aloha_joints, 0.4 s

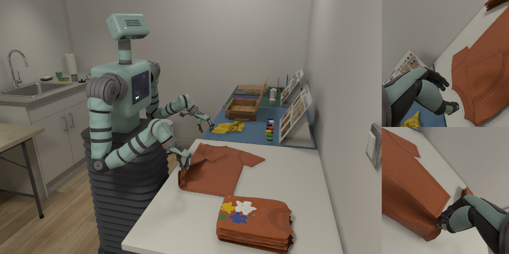R joints -2 13 -10 135 39 -110 52, 361 -217 96, 0 0 -100, 100 -1 0, 0, tips 12 32 105, 18 40 105, 4 39 105. L joints -10 19 -14 139 27 -91 48, 353 217 102, 18 0 -98, -98 1 -18, 38, tips 13 -14 104, 18 -65 105, 4 -64 105. Torso joints 306. Base. Camera 707 -1239 690, -27 90 -35, 96 28 -3
[-0.167, 0.340, -0.245, 2.426, 0.466, -1.584, 0.846, 0.47, 0.013, -0.014, 0.104, 0.018, -0.065, 0.105, 0.004, -0.064, 0.105, -0.038, 0.234, -0.171, 2.351, 0.675, -1.919, 0.900, 0.00, 0.012, 0.032, 0.105, 0.018, 0.040, 0.105, 0.004, 0.039, 0.105, 0.306, 0.000, 0.000, 0.000]

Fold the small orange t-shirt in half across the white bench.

[-0.167, 0.340, -0.245, 2.426, 0.466, -1.584, 0.846, 0.47, 0.013, -0.014, 0.104, 0.018, -0.065, 0.105, 0.003, -0.064, 0.105, -0.130, 0.275, -0.227, 2.369, 0.559, -1.756, 0.872, 0.00, 0.017, 0.064, 0.089, 0.014, 0.020, 0.094, 0.004, 0.029, 0.100, 0.306, 0.000, 0.000, 0.000]
